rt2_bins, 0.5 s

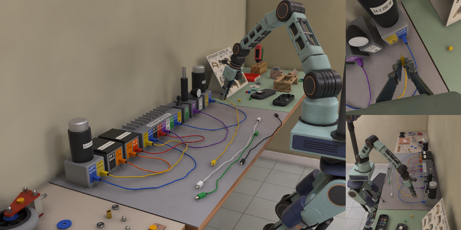R 575 -335 84, 37 -8 -93, -19 -98 1, 12. Base. Camera -190 1489 661, 48 -81 -33, -86 -50 -3

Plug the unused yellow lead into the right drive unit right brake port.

0 161 126 104 128 128 165 254 128 128 128
